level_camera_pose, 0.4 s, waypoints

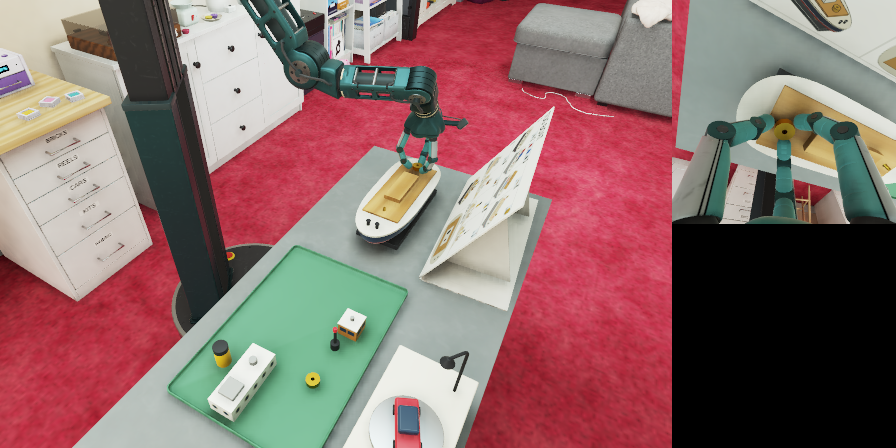R 219 639 973, -3 100 -4, -56 -5 -83, 28, tips 0 -22 152, 19 11 152, -19 11 152. Base. Camera 1516, 1 66 75, 100 -1 0
R555660493497600496444495417028t500500500i500500500m500500500 B500500500

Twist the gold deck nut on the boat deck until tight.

R555660493501600495529495404030t500499500i501500500m499501500
